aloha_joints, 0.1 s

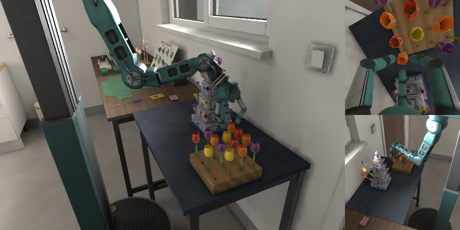R joints 15 11 92 -24 -60 -148, 512 -167 166, 12 -12 -99, -73 67 -17, 39, tips 0 -28 153, 24 14 153, -24 14 153. Torso joints 845. Base. Camera 138 -882 608, 18 87 -46, 97 -23 -7
[0.257, 0.200, 1.614, -0.426, -1.049, -2.591, 0.26, 0.000, -0.028, 0.153, 0.024, 0.014, 0.153, -0.024, 0.014, 0.153, 0.845, 0.000, 0.000, 0.000]

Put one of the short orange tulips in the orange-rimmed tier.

[0.261, 0.203, 1.543, -0.441, -0.985, -2.561, 0.21, 0.000, -0.023, 0.153, 0.020, 0.011, 0.153, -0.019, 0.011, 0.153, 0.845, 0.000, 0.000, 0.000]
